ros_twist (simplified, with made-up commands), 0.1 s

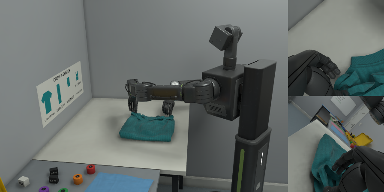R 438 6 50, -14 32 -94, -37 86 35, 33, tips 13 16 104, 17 61 106, 4 62 105, -11 62 102, -23 63 92. L 629 126 50, -24 22 -94, -70 63 33, 32, tips 12 -17 104, 18 -61 105, 3 -62 105, -11 -62 102, -23 -64 91. Base. Camera -613 1293 775, 66 -67 -34, -72 -70 -3

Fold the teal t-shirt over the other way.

right_twist: {linear: {x: -0.005, y: 0.007, z: 0.080}, angular: {x: -0.15, y: -0.10, z: 0.00}}
right_gripper: {position: 0.033}
right_thumb: {thumb_x: 0.000, thumb_y: 0.000, thumb_z: 0.000}
right_index: {index_x: 0.000, index_y: 0.000, index_z: 0.000}
right_middle: {middle_x: 0.000, middle_y: 0.000, middle_z: 0.000}
right_ring: {ring_x: 0.000, ring_y: 0.000, ring_z: 0.000}
right_little: {little_x: 0.000, little_y: 0.000, little_z: 0.000}
left_twist: {linear: {x: -0.014, y: 0.015, z: 0.069}, angular: {x: -0.26, y: -0.20, z: -0.08}}
left_gripper: {position: 0.032}
left_thumb: {thumb_x: 0.000, thumb_y: 0.000, thumb_z: 0.000}
left_index: {index_x: 0.000, index_y: 0.000, index_z: 0.000}
left_middle: {middle_x: 0.000, middle_y: 0.000, middle_z: 0.000}
left_ring: {ring_x: 0.000, ring_y: 0.000, ring_z: 0.000}
left_little: {little_x: 0.000, little_y: 0.000, little_z: 0.000}
cmd_vel: {linear: {x: 0.000, y: 0.000}, angular: {z: 0.00}}
